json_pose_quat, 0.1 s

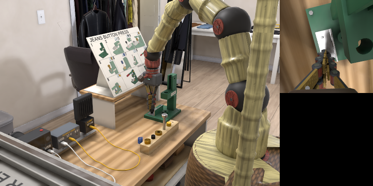R 564 -310 63, 0 0 -100, -99 17 1, 0. Base. Camera -166 879 668, 52 -77 -36, -83 -56 0
{"arm": {"position": [0.564, -0.310, 0.063], "rotation": [0.001, 0.645, -0.764, -0.003], "gripper": 0.000}, "base": [0.000, 0.000, 0.000]}

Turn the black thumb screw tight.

{"arm": {"position": [0.565, -0.310, 0.057], "rotation": [0.000, 0.418, -0.908, -0.003]}}
